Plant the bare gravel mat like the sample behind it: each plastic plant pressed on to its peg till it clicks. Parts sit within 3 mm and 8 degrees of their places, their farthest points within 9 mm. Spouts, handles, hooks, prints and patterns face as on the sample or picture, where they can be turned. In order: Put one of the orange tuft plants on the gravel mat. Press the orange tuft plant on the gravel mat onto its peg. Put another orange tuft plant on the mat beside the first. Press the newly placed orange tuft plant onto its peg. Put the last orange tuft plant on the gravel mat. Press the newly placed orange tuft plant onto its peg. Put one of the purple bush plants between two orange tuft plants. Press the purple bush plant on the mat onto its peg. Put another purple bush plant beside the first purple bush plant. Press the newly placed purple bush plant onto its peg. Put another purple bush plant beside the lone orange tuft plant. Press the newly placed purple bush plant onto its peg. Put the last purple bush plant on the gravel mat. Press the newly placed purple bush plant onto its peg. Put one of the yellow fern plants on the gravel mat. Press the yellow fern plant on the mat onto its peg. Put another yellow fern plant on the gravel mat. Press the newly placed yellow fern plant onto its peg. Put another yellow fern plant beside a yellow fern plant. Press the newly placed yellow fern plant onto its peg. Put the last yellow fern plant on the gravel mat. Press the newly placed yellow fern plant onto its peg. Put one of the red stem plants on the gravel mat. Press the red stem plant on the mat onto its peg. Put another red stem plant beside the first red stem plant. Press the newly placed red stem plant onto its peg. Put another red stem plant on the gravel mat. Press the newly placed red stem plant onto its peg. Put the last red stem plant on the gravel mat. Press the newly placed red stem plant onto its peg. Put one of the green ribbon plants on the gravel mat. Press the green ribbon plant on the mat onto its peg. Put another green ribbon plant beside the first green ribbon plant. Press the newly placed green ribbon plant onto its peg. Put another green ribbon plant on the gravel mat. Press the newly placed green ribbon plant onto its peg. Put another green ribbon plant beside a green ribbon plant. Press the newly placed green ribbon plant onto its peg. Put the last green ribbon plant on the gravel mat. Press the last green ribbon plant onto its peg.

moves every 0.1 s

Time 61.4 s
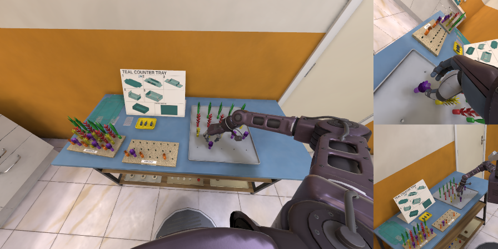C550 R532639343500600500401500516027t513519605i520559605m505560605r492534555l482533550e594566296 E488550

R500514498
R500517498
R500515499t500506500i500495500m500496500
R499510499
R499507499t500506500i500495500m500496500
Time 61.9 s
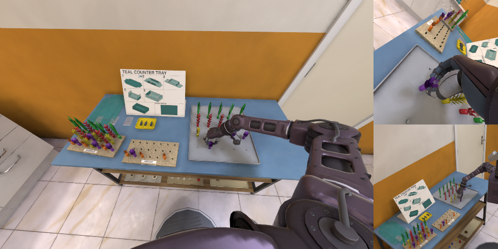C550 R532646342500600500401500516019t513524605i520555605m505557605r492534555l482533550e592570297 E488550

Rt500505500i500495500m500496500
Rm500496500
Rt500501500m500496500
R499498499t500505498i499498499m500499499
R499492499t501511496i499496498m500498498r500500498l500500498
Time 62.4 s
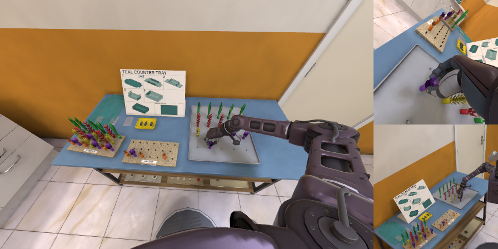C550 R532646342500600500401500516015t513526605i520552605m505554605r492534555l482533550e592570297 E488550

R497484499t501515495i499494498m500496498
R489477499m500495498r500500497l501500498
R477475498i499493498m500494498l501500498e496487508
R461476498r500500498
R449479497r500500498l500500498
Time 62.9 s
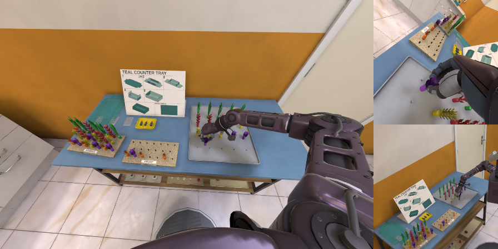C550 R522636342500600500401500516013t513528604i521552605m505554605r492533552l483533547e591566299 E488550

R442483496
R440486496i498493498r500500498l500500498
R440490496e464497527
R440492496t502512496r500500498l500501498e459497527
R439495496e457500524
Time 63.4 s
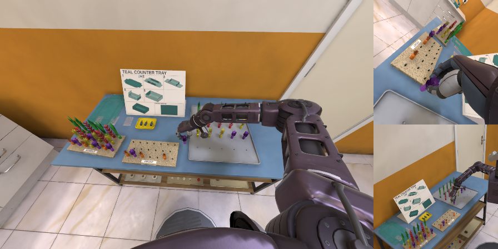C550 R493630341500600500401500516013t513528604i520553605m505554605r492533549l482533544e575564312 E488550

R439497496e452503522
R438498496r499501499l500501499e450503519
R439500496
R440503496
R442506496
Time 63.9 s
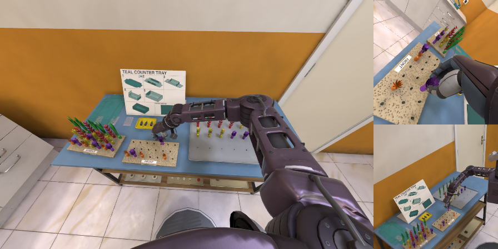C550 R464631340500600500401501516013t513528604i520553605m505554605r491534548l482535543e551566321 E488550

R447509496r500501499l500501499
R454511497
R465514498e465510497
R476517498e473510496
R487516498
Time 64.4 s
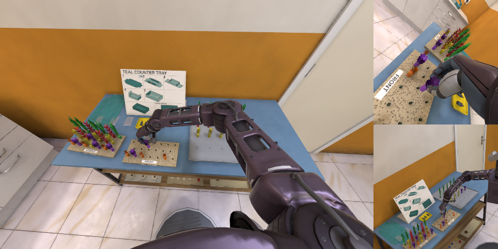C550 R446637339500600500401500516013t513528604i520553605m505554605r492535547l482535543e531571321 E488550

R494512498
R499507499
hold
hold
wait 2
R499501497
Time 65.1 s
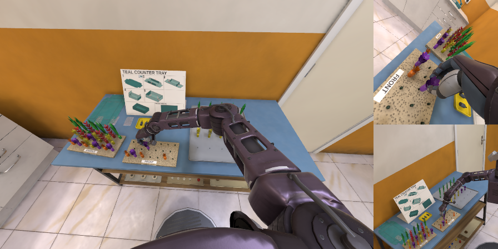C550 R446640339500600500401500516013t513528604i520553605m505554605r492535547l482535543e529574320 E488550

R499502496
R499506496
R499508497
R500507498
hold
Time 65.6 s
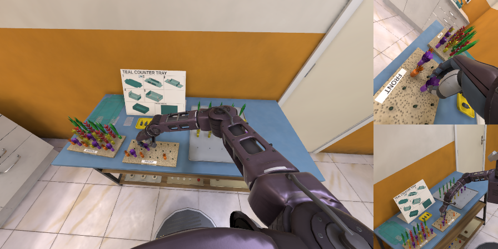C550 R445643338500600500401500516013t513528604i520553605m505554605r492535547l482535543e529576319 E488550

R500500500
hold
hold
R499501500t500506499i500496499m500497499r500501500
R500502500t499500500i500499500m500499500r500500499
R500501501t500498500i500502500m500502500r500499500
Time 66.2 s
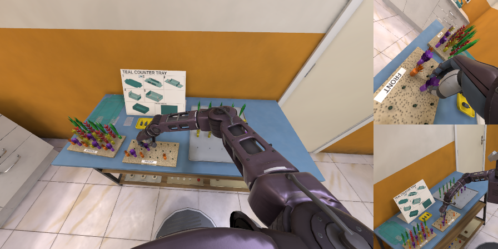C550 R445643338500600500401500516014t513527605i520553606m505554605r492535547l482535543e528576319 E488550

R500499501t500496500i499505500m500505500r500499500
R499495500t501494500i500507500m500507500r500500501l500499501
R499492499t500504500i500499500m500496500r500499509l501497508
R500487498i500499500m500496500
R501485498t500506500i500499500
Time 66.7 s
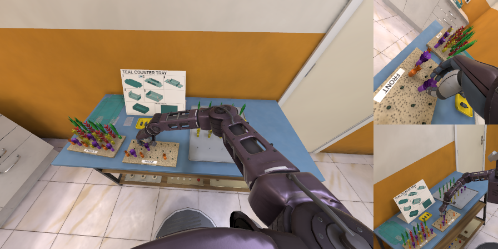C550 R446641339500600500401500516017t513526605i520556606m505555605r492533553l482533548e529575320 E488550

R501487498t500505500m500495500l500500502
Rt500504500
Rm500496500
Rm500495500
R500502499t500504498i500496499m500498499r500500499
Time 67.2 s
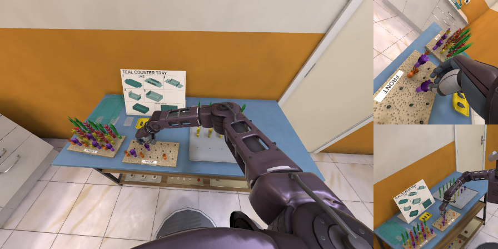C550 R446638338500600500401500516009t513532605i520557606m505550605r492533556l482532550e530573320 E488550

R500504499t499500500i500494500m500497500r500501500
R500507499t500499500
R499509499t500498501i500495500
R499511499i500498500
R500514498t501505498i499497499m500499500r500500499l500500499
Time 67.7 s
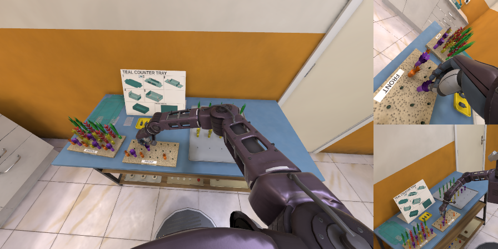C549 R446640339500600500401499516003t513532604i520550605m505545603r492534556l482533550e529575320 E488550

Rt501511496i499496498m500498499r500500497l500500498
R501513499t502514495i499494498m500497499l501500498
Rt502512496m500497500l501500498
Rt501506499i500499500m500500502r500500498l501500498
Rt501504499r500500498l500500498
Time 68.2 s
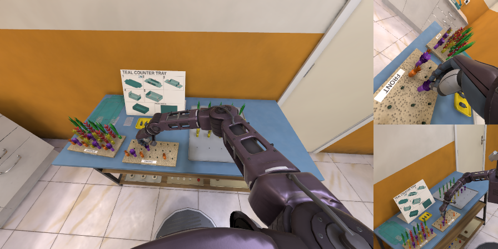C549 R445640339499600501401499516000t512535603i520548605m505543602r492534552l483533547e528575321 E488550

R500508500
R500502500e502497501
R501495500t501503499i500500499m500502502l500501500e503492503
R503487500t501496500i500505500m500508502r500500501l500500501
R511478501t500486501i500510501m500514502r500500504l500500503
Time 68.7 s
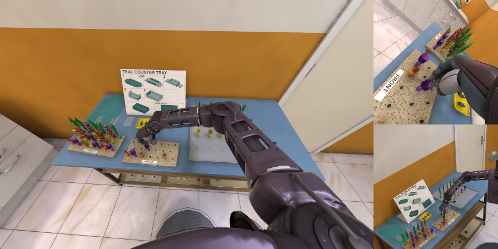C550 R447637338500600500401500516001t513535603i520550604m505547604r492534552l482533547e531572320 E488550

R524472503500501500500t500483501i500511501m500514501
R538472506500502500500t500487501
R549476508l500500501
R555481509500502500500l500500501e552485497
R558485509499502500500e552487493
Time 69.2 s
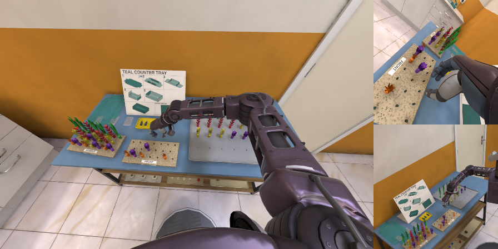C550 R468626342500600501402500519027t513519604i520559605m505559605r492534555l482533550e550564321 E488550

R557488510500502500500e550489489
R558491510500502500500e549493485
R559493510500503499500e547494482
R558496509e542495481
R559497510500502499500
